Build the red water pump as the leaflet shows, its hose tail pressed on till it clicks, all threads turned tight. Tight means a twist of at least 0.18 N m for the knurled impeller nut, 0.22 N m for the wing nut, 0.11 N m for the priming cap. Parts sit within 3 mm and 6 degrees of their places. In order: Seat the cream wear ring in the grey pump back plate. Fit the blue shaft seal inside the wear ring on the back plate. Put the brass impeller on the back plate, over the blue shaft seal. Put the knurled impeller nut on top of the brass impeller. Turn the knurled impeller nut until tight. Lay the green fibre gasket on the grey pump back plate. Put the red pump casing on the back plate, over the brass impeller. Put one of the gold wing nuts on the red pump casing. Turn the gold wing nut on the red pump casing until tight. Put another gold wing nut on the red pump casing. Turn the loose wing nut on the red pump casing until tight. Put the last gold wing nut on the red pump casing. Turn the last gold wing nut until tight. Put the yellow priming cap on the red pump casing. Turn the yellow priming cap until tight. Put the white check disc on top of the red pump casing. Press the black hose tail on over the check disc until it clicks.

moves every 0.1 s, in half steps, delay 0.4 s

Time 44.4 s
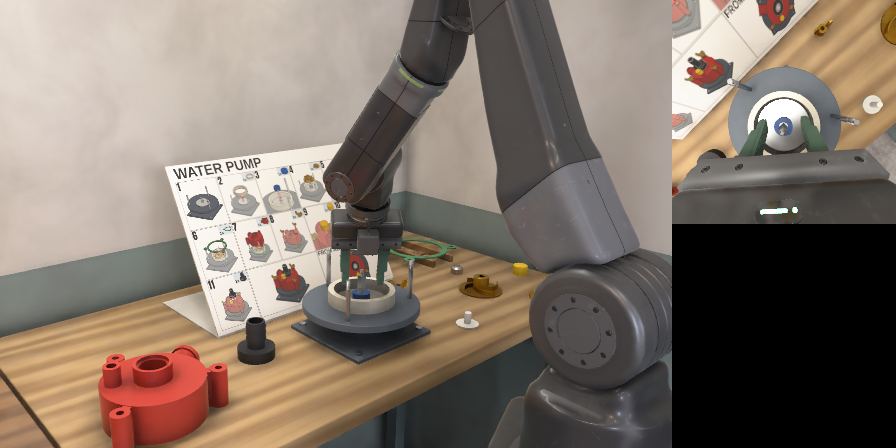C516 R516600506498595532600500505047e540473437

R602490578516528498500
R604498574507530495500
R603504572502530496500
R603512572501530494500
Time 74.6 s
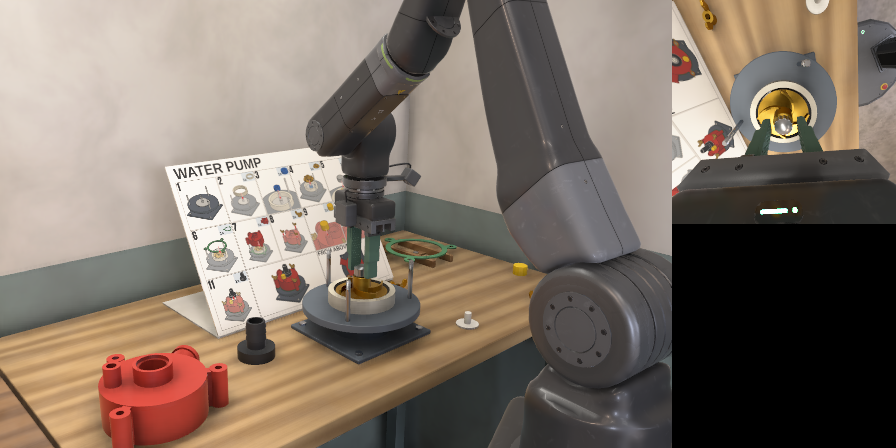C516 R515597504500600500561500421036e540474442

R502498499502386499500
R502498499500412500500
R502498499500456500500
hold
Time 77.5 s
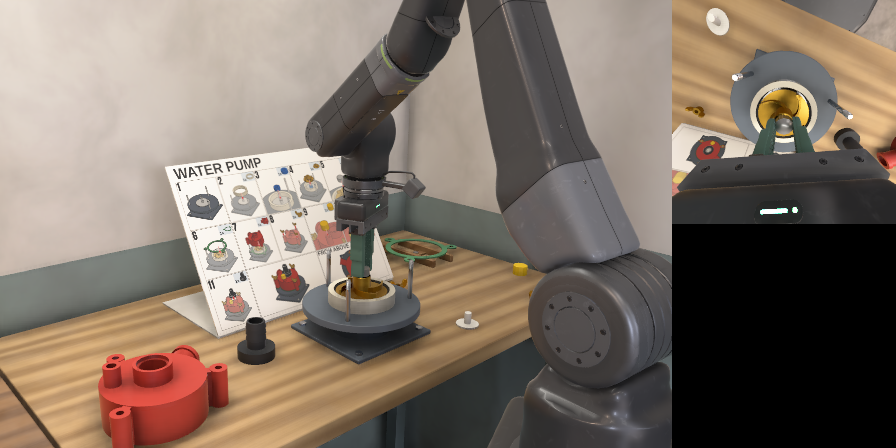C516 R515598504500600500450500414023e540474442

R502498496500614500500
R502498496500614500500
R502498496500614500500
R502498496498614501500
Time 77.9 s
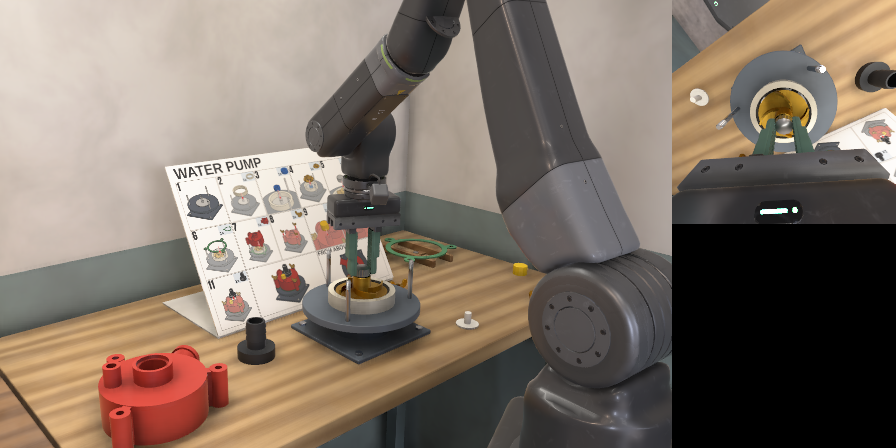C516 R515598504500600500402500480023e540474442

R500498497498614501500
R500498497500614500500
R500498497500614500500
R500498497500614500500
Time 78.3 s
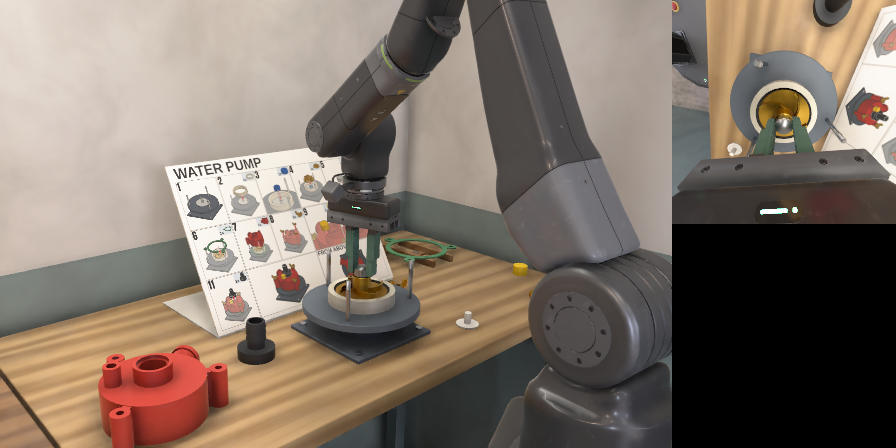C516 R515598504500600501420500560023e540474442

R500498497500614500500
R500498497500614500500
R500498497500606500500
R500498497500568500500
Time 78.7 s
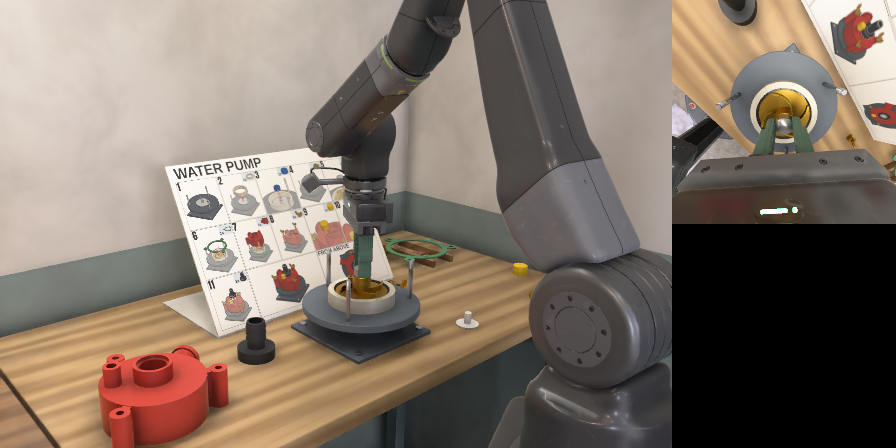C516 R515598504500600500491500600023e540474442

R502498499498526501500
hold
hold
R500498497500500500514
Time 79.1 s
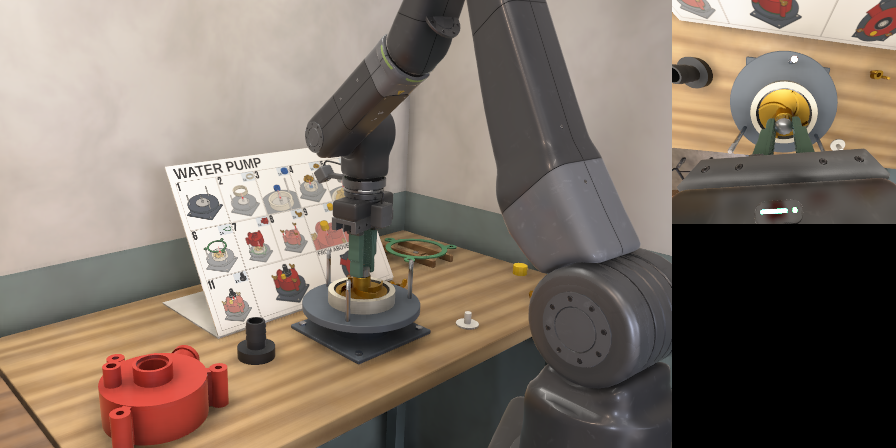C516 R515598504500600500564500577023e540474442

hold
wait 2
R502498499500492500500
R502500499500452500500
R500500497500410500500
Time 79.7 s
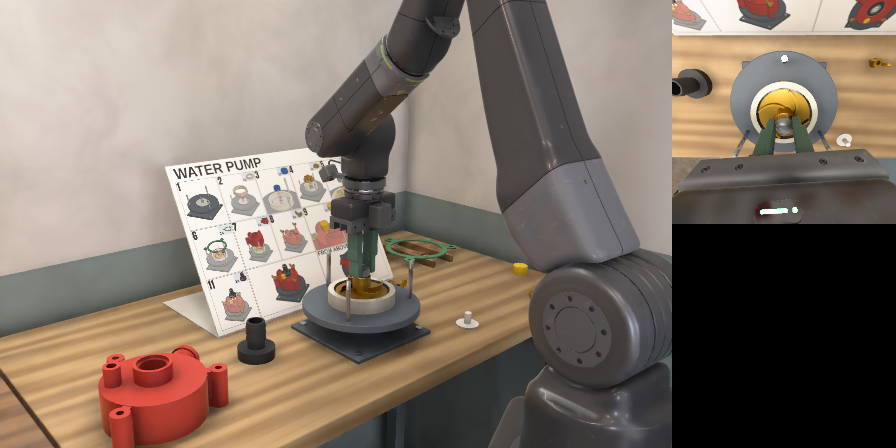C516 R515598504500600500568500573023e540474442

R500498497500390500500
R500498497500388500500
R502498499500386500500
R502498499500386500500
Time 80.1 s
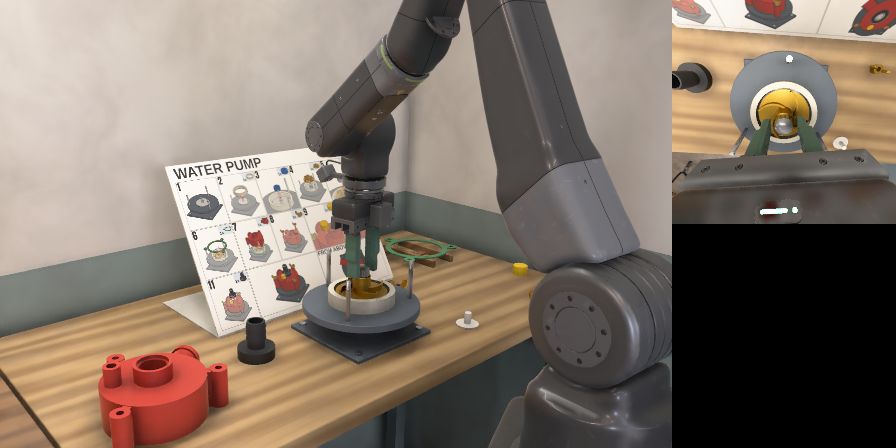C516 R515598504500600500557500582037e540474442

R502498499500386500500
R500498497500386500500
R500500497500386500500
R500500497500386500500
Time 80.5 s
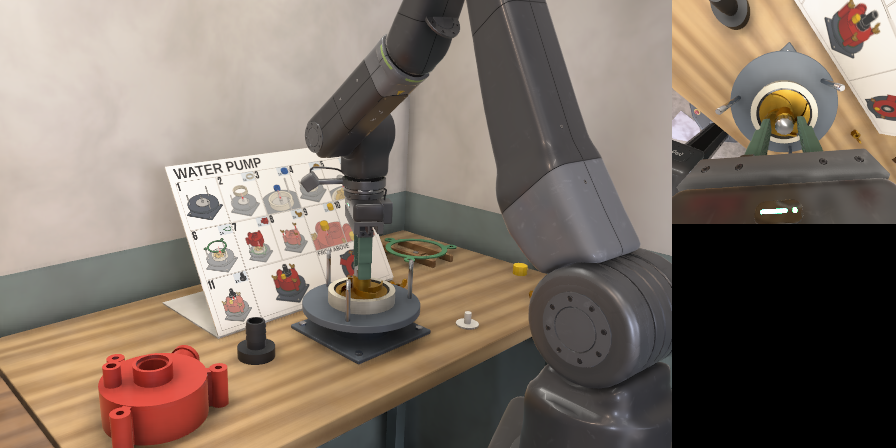C516 R515598504501600500478500598037e540474442

R500498497500386500500
R500498497500386500500
R502498499500386500500
R502498499500386500500
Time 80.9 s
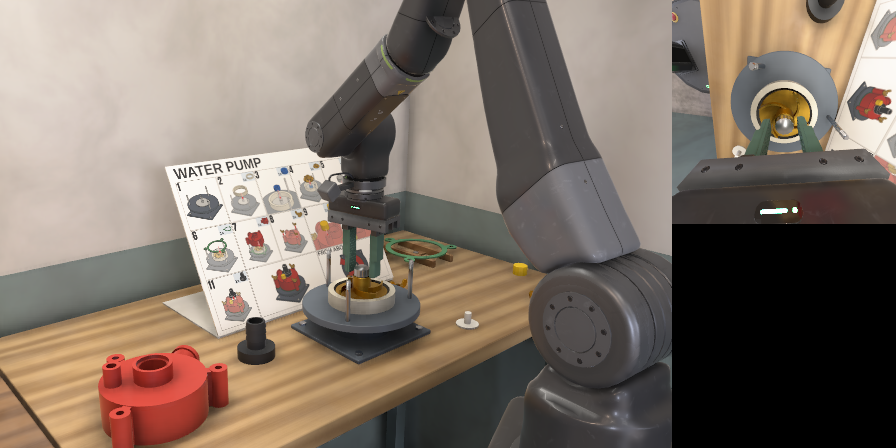C516 R515598504500600500413500549037e540474442

R500498497500386500500
R500498497500386500500
R500498497500386500500
R500498500500386500500
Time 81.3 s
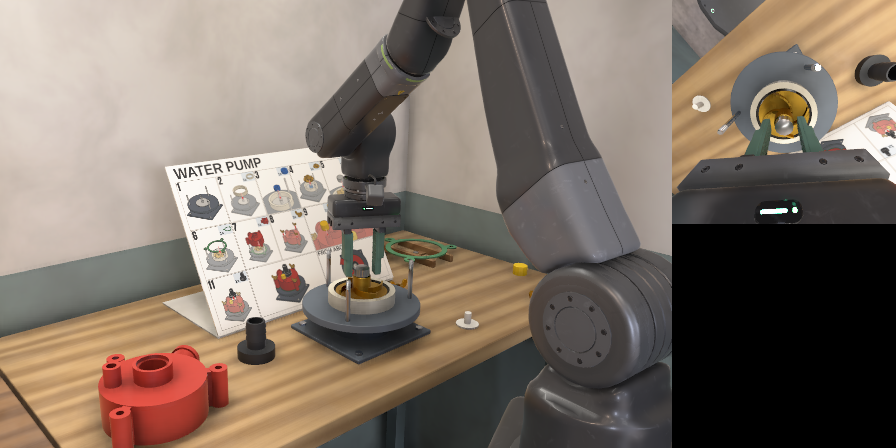C516 R515598504500600500406500467037e540474442

R500500500500386500500
R502500499500386500500
R502498496500386500500
R500498497501386502500
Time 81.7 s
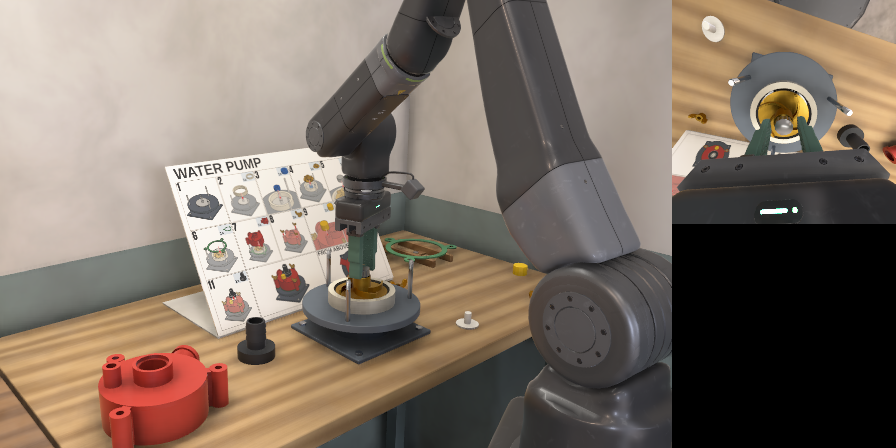C516 R515598504500600500462500408037e540474442

R500498497501386502500
R502498499502388499500
R500498497502386499500
R500500497500386500500
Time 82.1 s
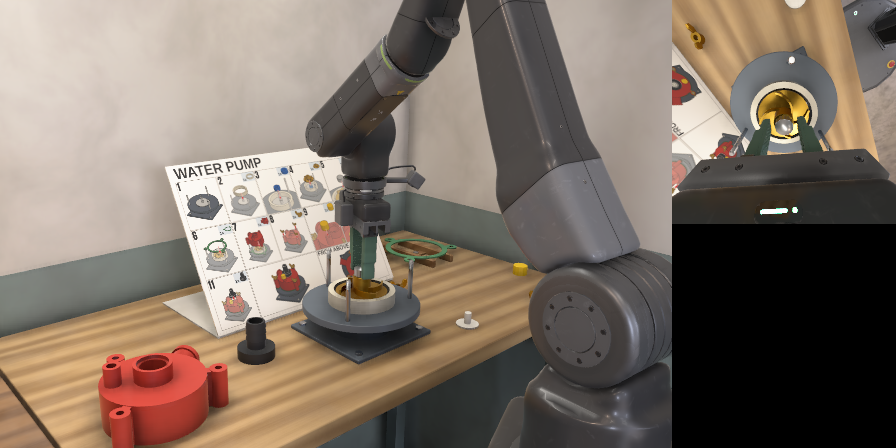C516 R515598504500600499544499410037e540474442

R500498497500386500500
R502498499500394500500
R502498499500432500500
hold
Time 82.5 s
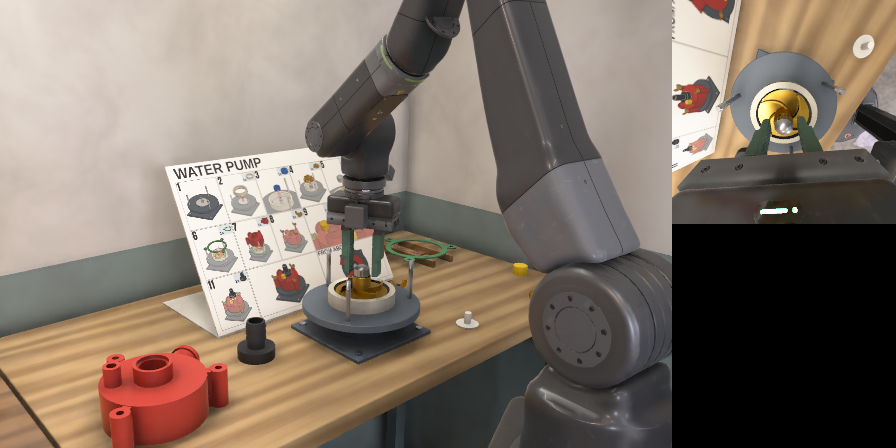C516 R515598504500600500596500473037e540474442

hold
hold
R500498497501500502463
hold
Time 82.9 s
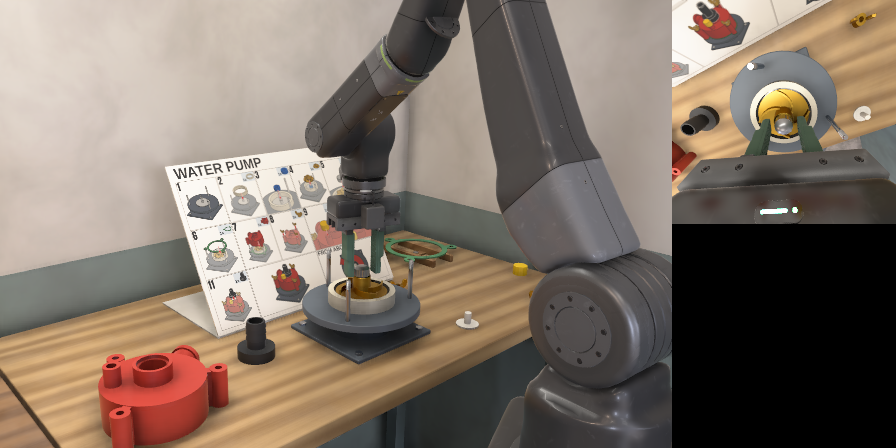C516 R515598504501600500591500541037e540474442

R500498497500500500500
hold
hold
hold
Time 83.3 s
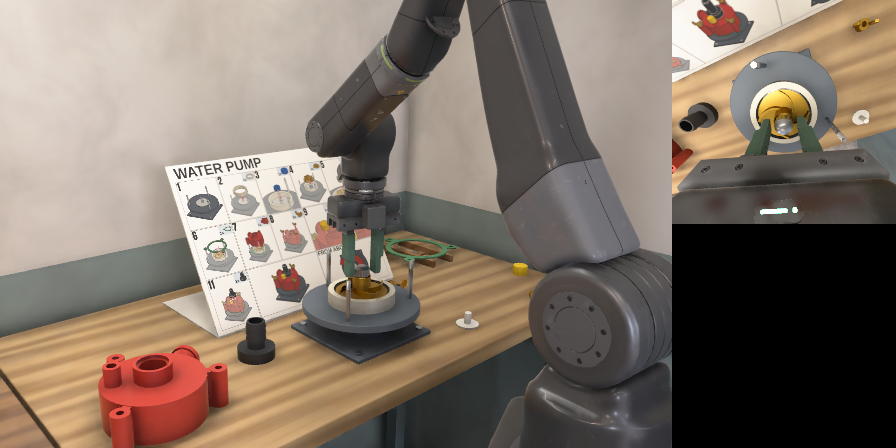C516 R515598504500600500590500543037e540474442

hold
hold
R502500499500526500500
R502500499500574500500
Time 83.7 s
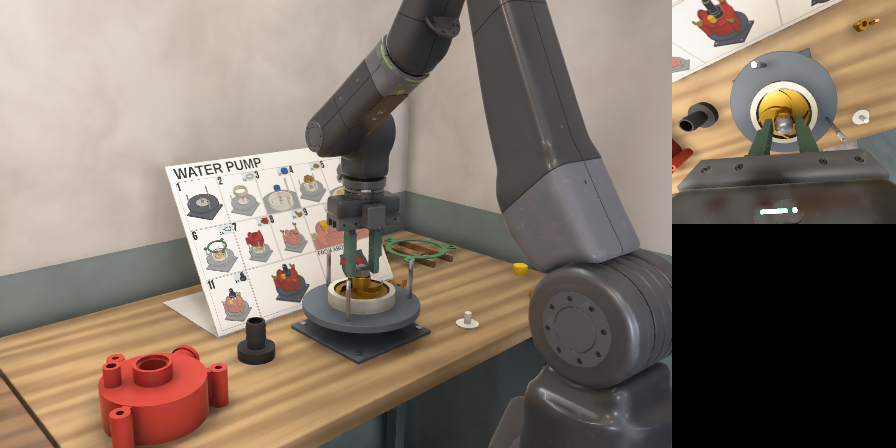C516 R515598504500600500590500543025e540474442

R502500499500608500500
R502500499500620500500
R502500499500622500500
R502500499500622500500
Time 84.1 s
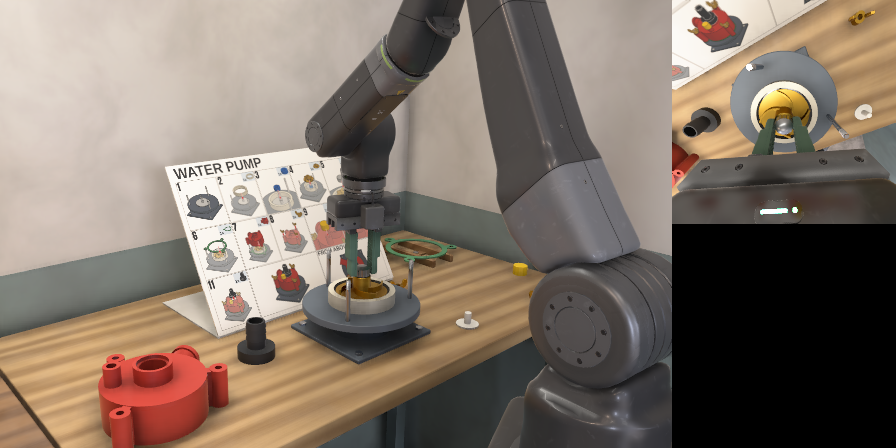C516 R515598504500600500596500529024e540474442

R502500499500620500500
R502500499500620500500
R502500499500622500500
R503500498500622500500
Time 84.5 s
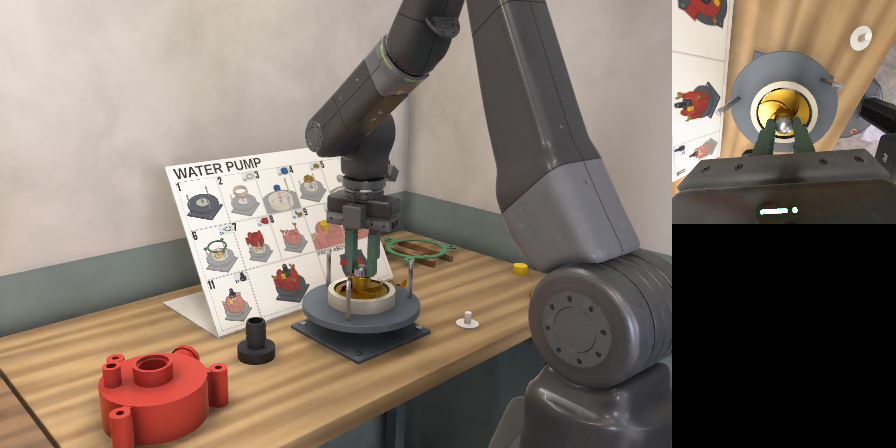C516 R515598504500600500584500445024e540474442

R503500498500620500500
R503500498500620500500
R503500498500622500500
R503500498500622500500
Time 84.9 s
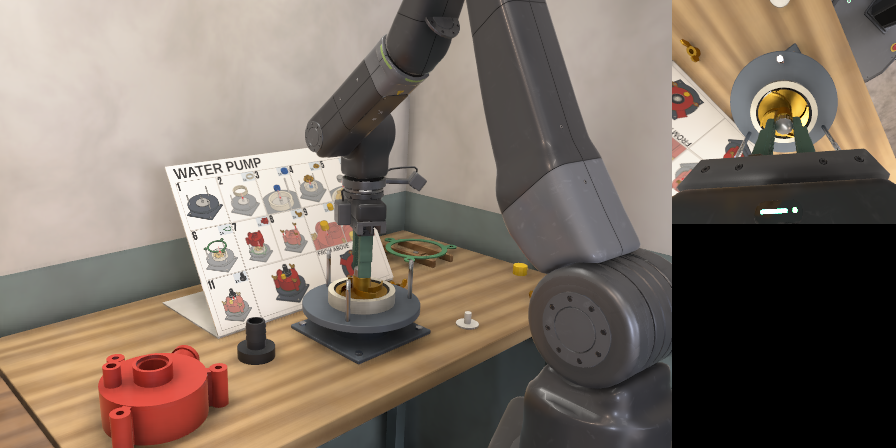C516 R515598504500600500510500400024e540474442

R502500496500620500500
R502500496500620500500
R502500496500622500500
R502500496500622500500
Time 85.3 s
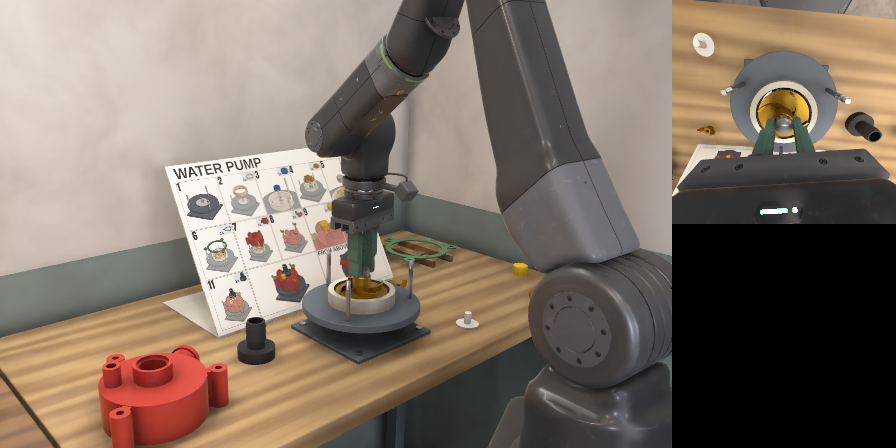C516 R515598504500600500428500430024e540474442

R502500496500620500500
R502500496500620500500
R500500497500620500500
R500500497500622500500
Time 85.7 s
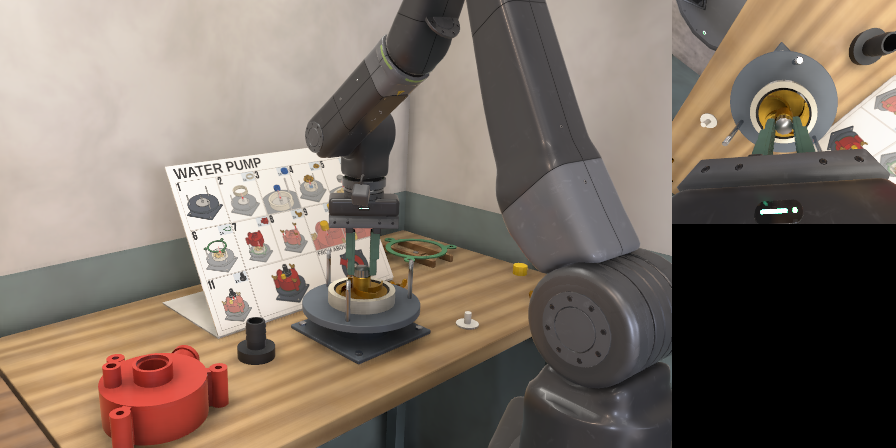C516 R515598504500600500401500512024e540474442

R500500497500622500500
R500500497500622500500
R502498499500608500500
R502498499500584500500
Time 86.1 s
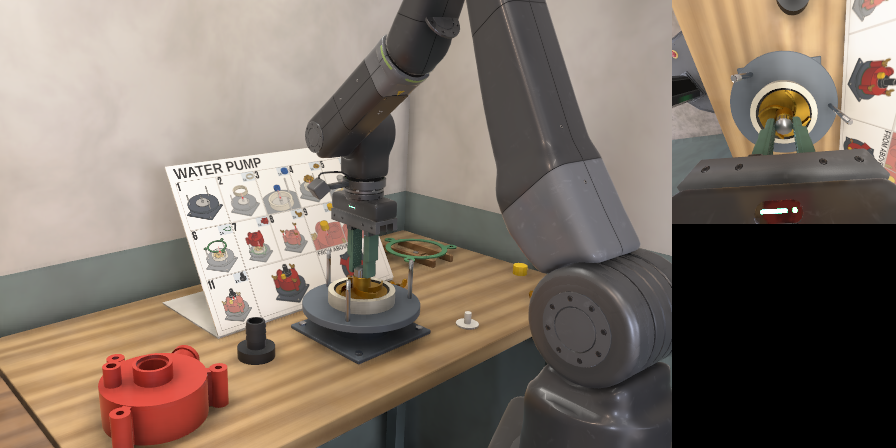C516 R515598504500600500446500584024e540474442

R500498497501554502500
hold
R500498497500508500500
hold
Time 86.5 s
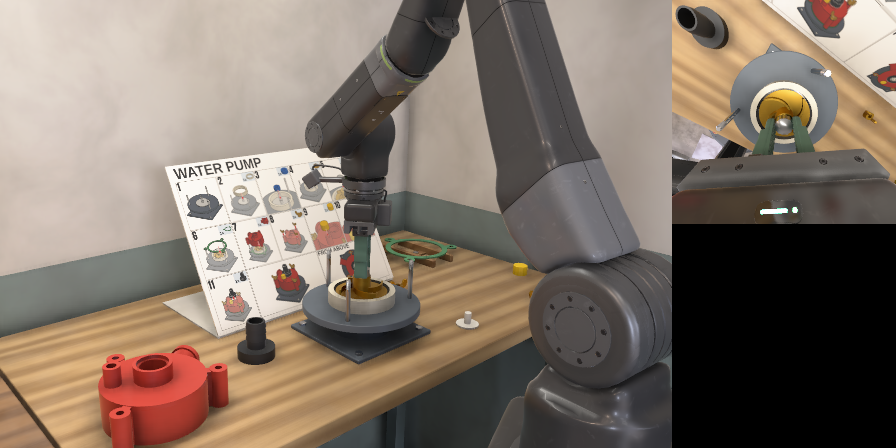C516 R515598504500600500524500597024e540474442

hold
R502498499500502500519
hold
hold
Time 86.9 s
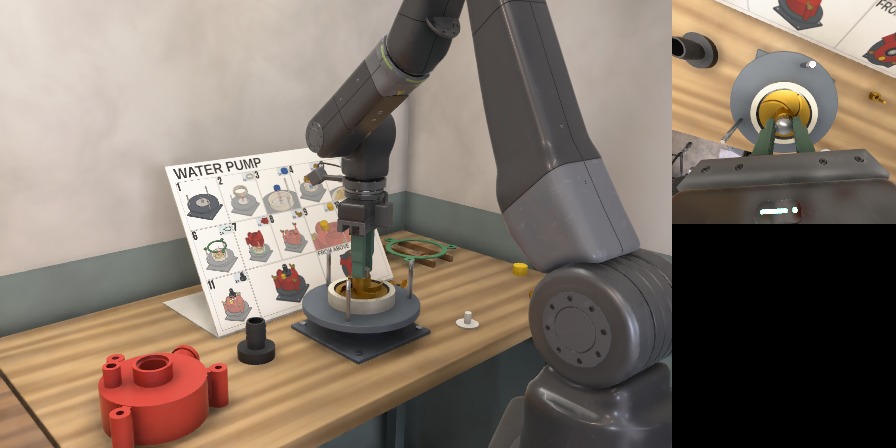C516 R515598504500600500539500592024e540474442

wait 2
R500500497
R500488497
R502466499500498500500
R509456523510488503500
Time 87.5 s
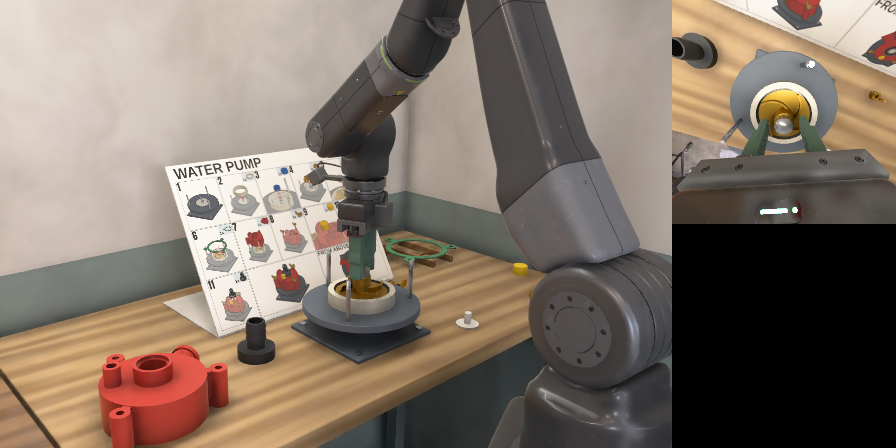C516 R515598504500600500540500592043e540474442

R521462564524472510500
R526474589538462512500
R529484592549460510500
R528490591555458505500
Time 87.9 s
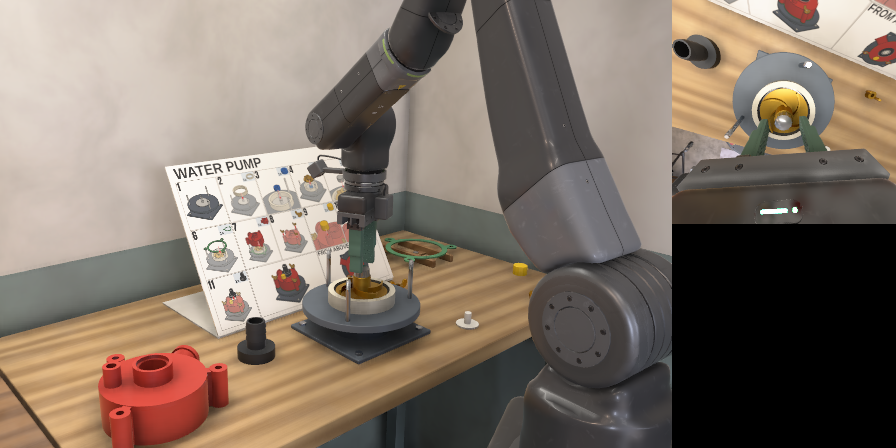C516 R515593505500600501538500592043e541473441

R529490597557454497500
R534494603547450486500
R539498607530446474500
R543500612519444464500
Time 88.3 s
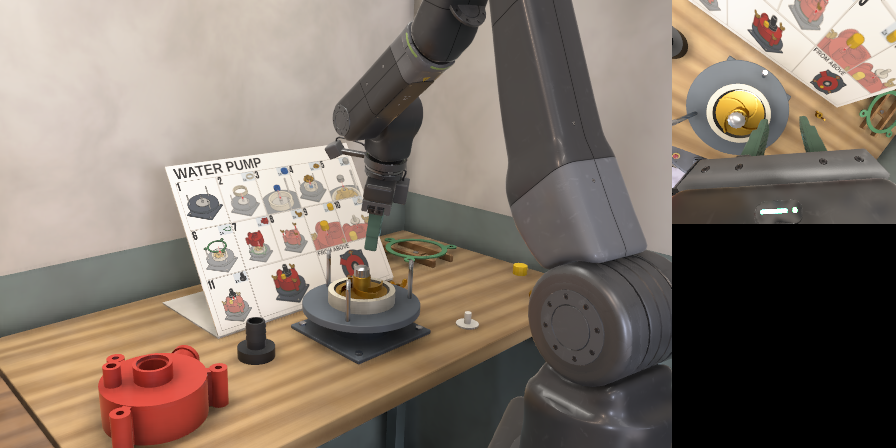C516 R521589523489595528513474596043e547471440

R543502612514442461500
R544506606508442460500
R542510600501444460500
R537518587487450465500
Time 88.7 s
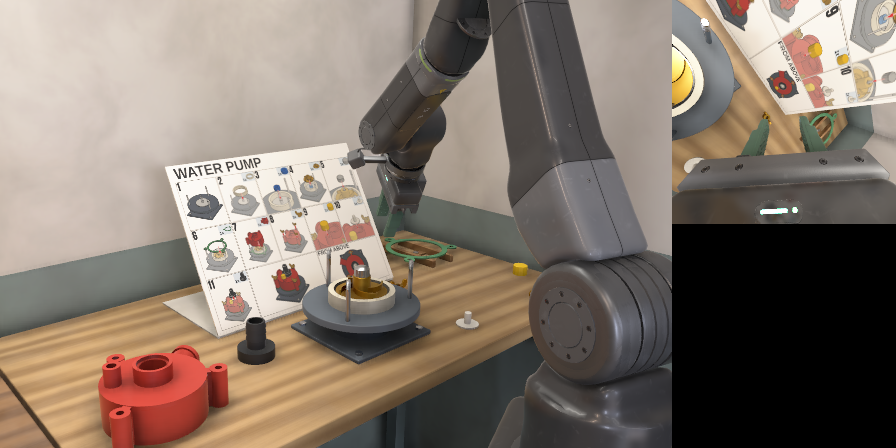C516 R528588546485586548473449582043e549474448

R531526568472458471500
R527530552463462475500
R523534543459466480500
R518544532461470486500
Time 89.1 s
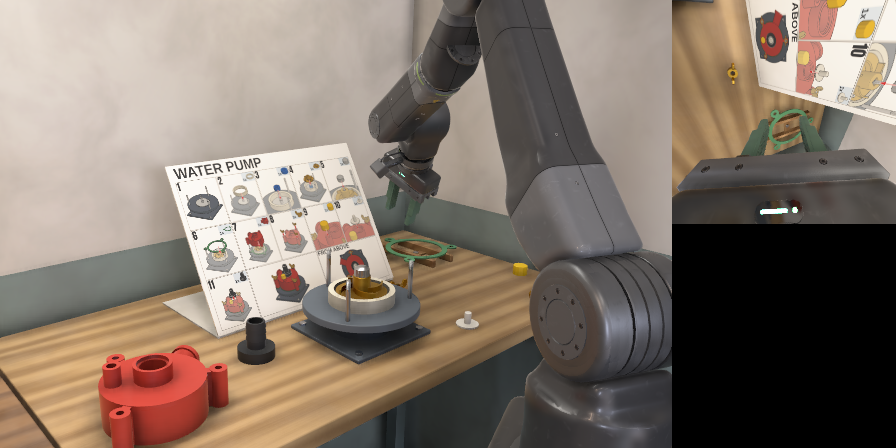C516 R537590569490589545430462560043e550484464

R515554524464470491500
R512552514474472494500
R506544505485480496500
R503526500496488498500
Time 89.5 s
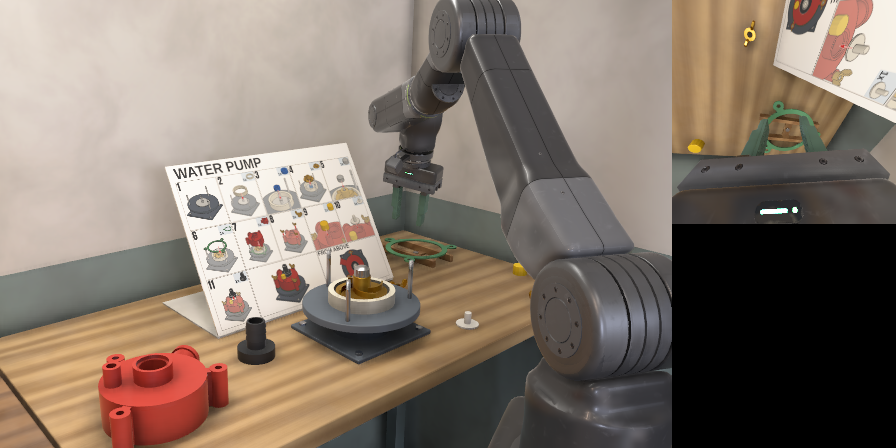C516 R543598580497599517411490545043e550502482

R502510499
R500500497
hold
hold
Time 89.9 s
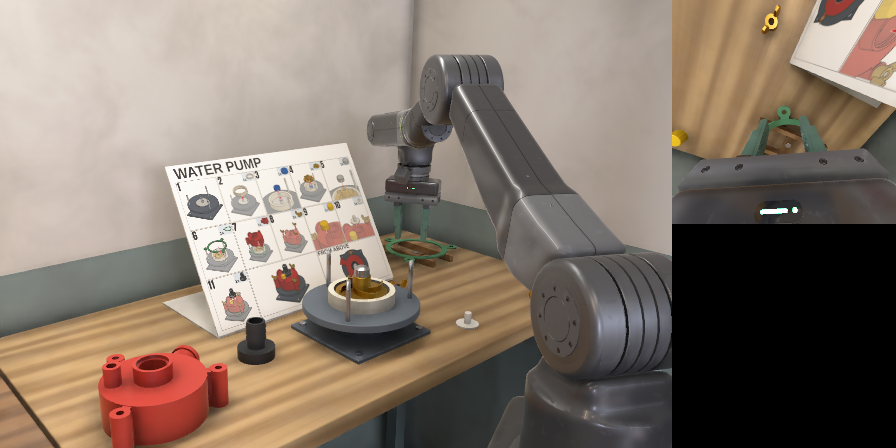C516 R545608583500600500404500529043e549521494

hold
R500520497
R500542500
R500548500
R500538497
R502524496
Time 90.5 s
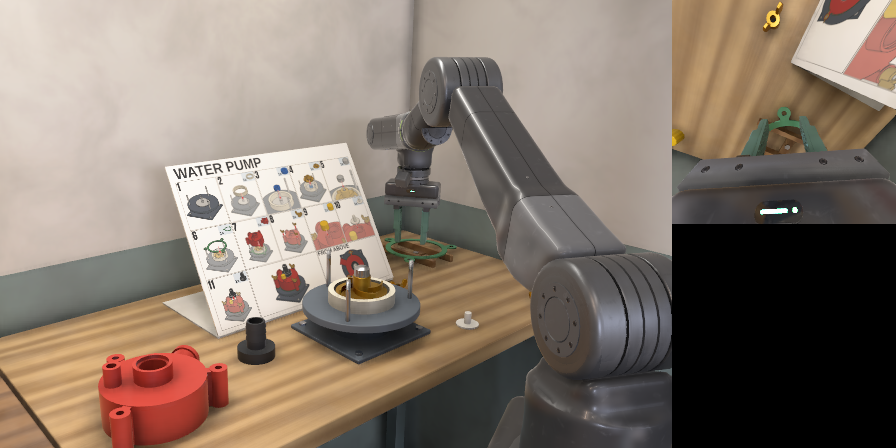C516 R545609583500600500404500528043e549522494

R500512497
hold
hold
hold
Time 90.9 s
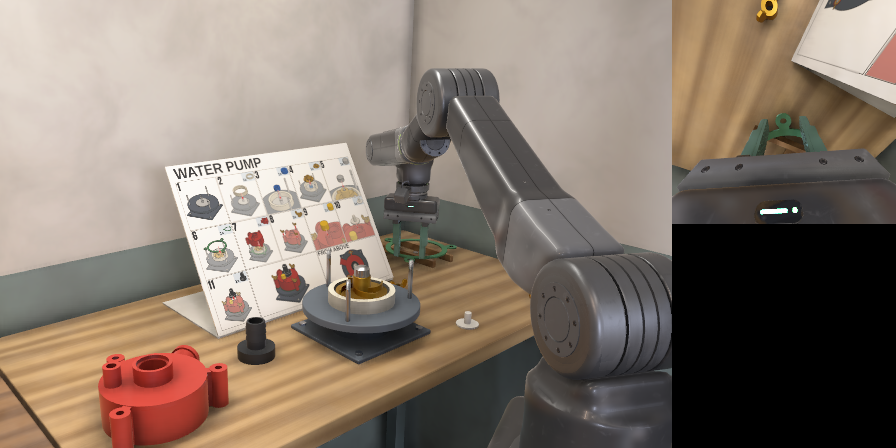C516 R544618583500600500404500528043e549527496

R500498497500500500460
R500498497500500500460
R500498497500500500460
R500498497500500500460
hold
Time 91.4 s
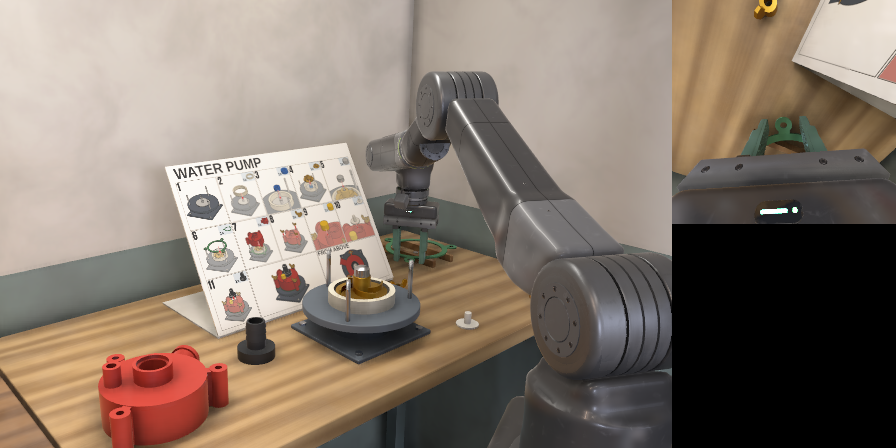C516 R544620583500600500404500528043e548527497

hold
R500490497
R500480497
R502454496
R501422492
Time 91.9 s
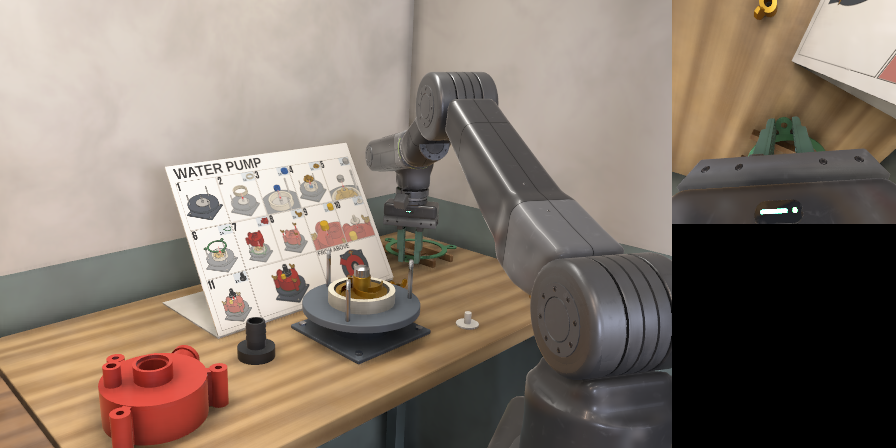C516 R544620583500600500404500528022e548528497

R498398480
R492394461
R487402443
R483418421
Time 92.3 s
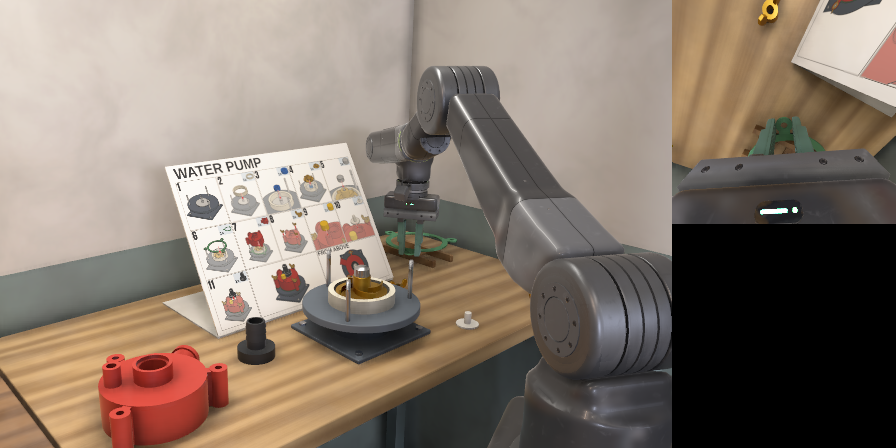C516 R544614583500600500404500528022e549525496

R481440403
R478460393
R476478390
R476490387
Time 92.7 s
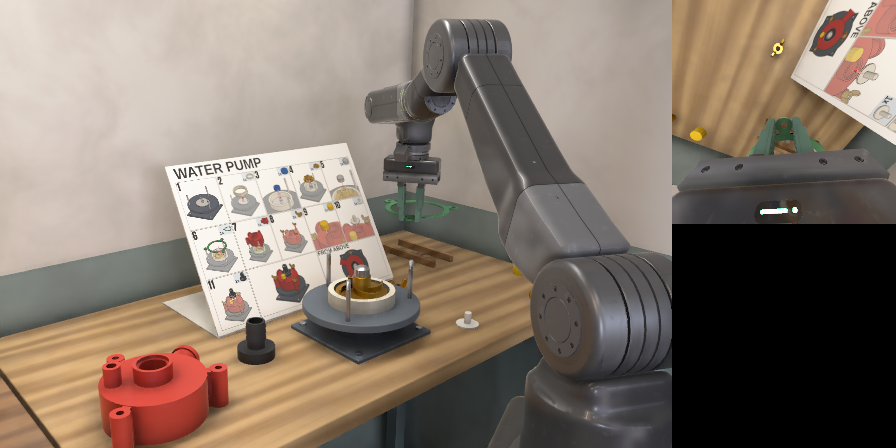C516 R542593574500600501404500528022e549509487

R472496385
R469498384
R469500387
R467500388
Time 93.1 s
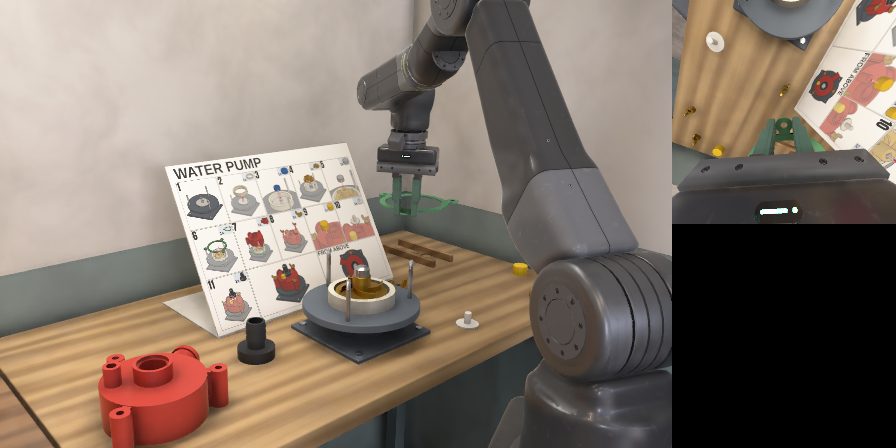C516 R537586552500600501404500528022e549490470

R461500390
R456500389
R451500393
R448500395
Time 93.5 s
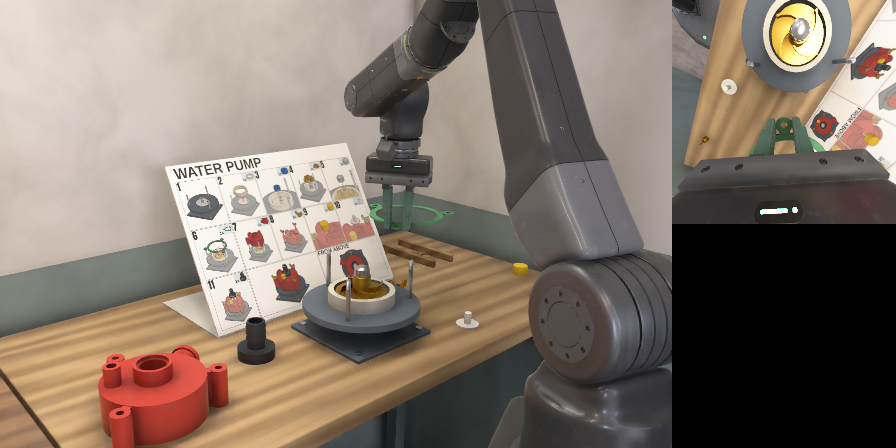C516 R531586527500600501404500528022e548478453

R447502398
R448506402
R455512419
R469518446
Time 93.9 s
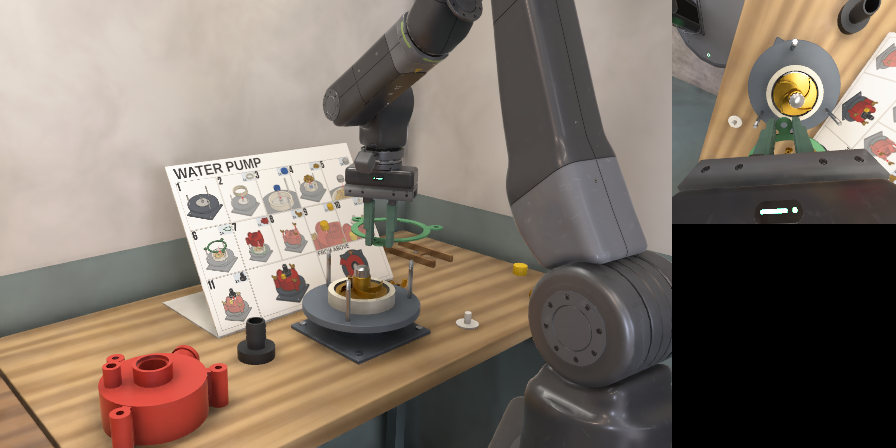C516 R521586504500600501404500528022e547471438

R485516472
R495508489
hold
hold
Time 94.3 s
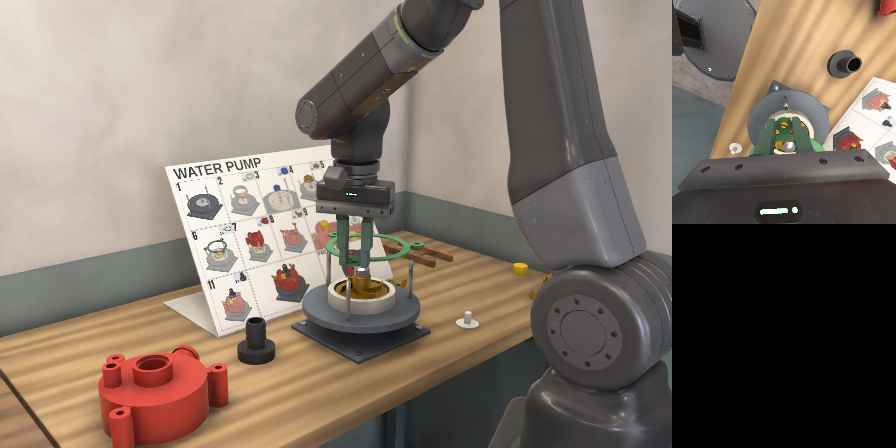C516 R511589486500600501404500528022e545467427

hold
hold
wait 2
R501500502
hold
